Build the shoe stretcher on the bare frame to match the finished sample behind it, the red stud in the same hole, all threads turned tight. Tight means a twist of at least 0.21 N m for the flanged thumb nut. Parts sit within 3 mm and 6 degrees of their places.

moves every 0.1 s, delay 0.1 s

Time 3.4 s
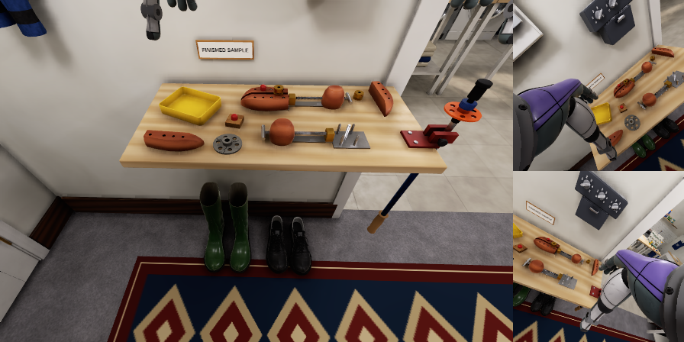C549 R565521330500600500517500598096t515488623i521606624m504606625r487607622e611507260 L473526346500600500483500402096t515512623i521394624m504394625r487393622e407512296

hold
B500499501
B502496504
B504491508
B505487512
B507483515
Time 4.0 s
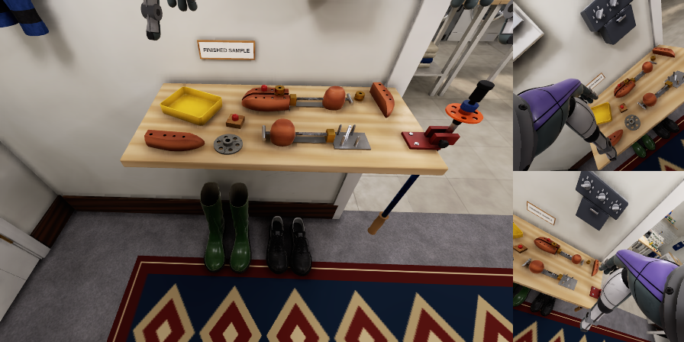C549 R565521330500600500518500598096t515488623i521606624m504606625r487607622e612507261 L473526346500600500483500402096t515512623i521394624m504394625r487393622e407512295

B509479518
B510475521
B511472525
B513470527
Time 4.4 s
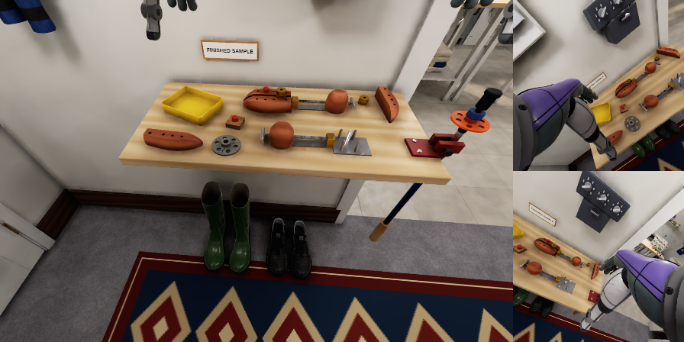C549 R565521330500600500518500598096t515488623i521606624m504606625r487607622e612507262 L473526346500600500483500402096t515512623i521394624m504394625r487393622e408512295

B514467530
B515465532
B515463533
B516462534
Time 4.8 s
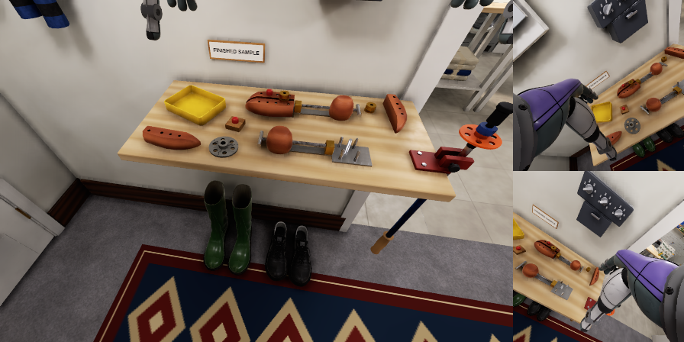C549 R565521330500600500518500598096t515488623i521606624m504606625r487607622e612507262 L473526346500600500483500402096t515512623i521394624m504394625r487393622e408512295

B517461535
B517461535
B516462534
B515464533
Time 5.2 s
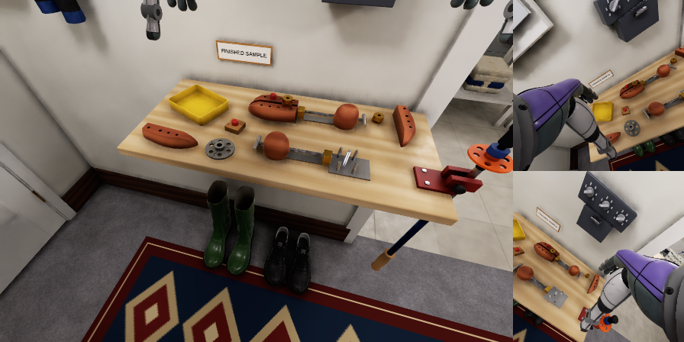C549 R565521330500600500518500598096t515488623i521606624m504606625r487607622e612507262 L473526346500600500483500402096t515512623i521394624m504394625r487393622e407512295

B515464533
B514466530
B514468528
B513471526
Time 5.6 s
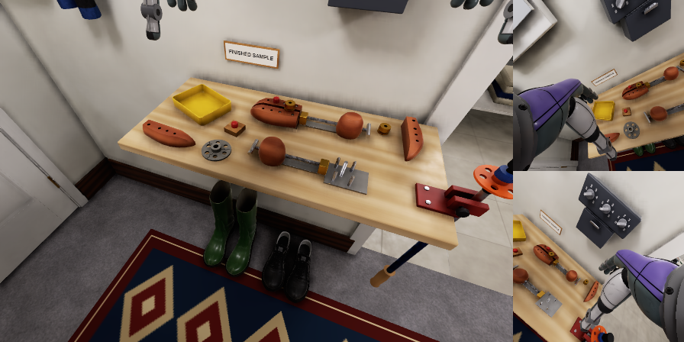C549 R565521330500600500518500598096t515488623i521606624m504606625r487607622e612507262 L473526346500600500483500402096t515512623i521394624m504394625r487393622e407512295

B511474524
B509478520
B507481517
B506485513
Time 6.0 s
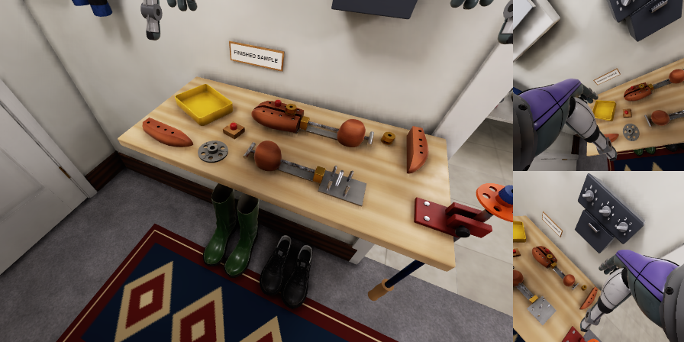C549 R565521330500600500518500598096t515488623i521606624m504606625r487607622e611507261 L473526346500600500483500402096t515512623i521394624m504394625r487393622e407512295

B504489510
B503494506
hold
hold
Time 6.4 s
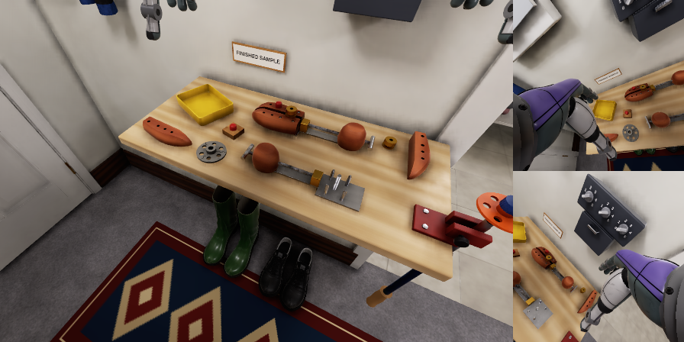C549 R565521330500600500517500598096t515488623i521606624m504606625r487607622e610507261 L473526346500600500483500402096t515512623i521394624m504394625r487393622e406512296

hold
hold
hold
hold
Lr500504501
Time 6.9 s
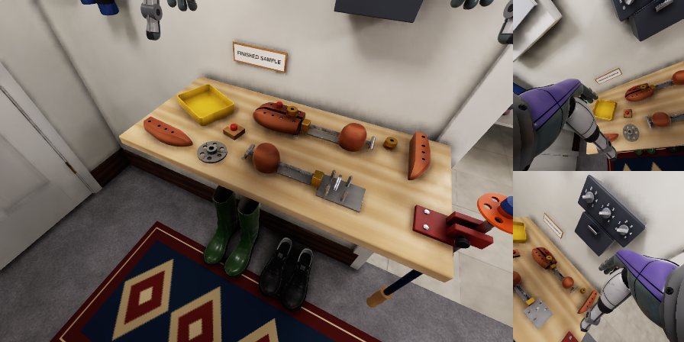C549 R565521330500600500518500598096t515488623i521606624m504606625r487607622e611507260 L473526346500600500483500402096t515512623i521394624m504394625r487393622e407512296

Li501500500m501500500r500524499
Li502500500m502500500r501557481
Li502500500r502559455
Lr503537450
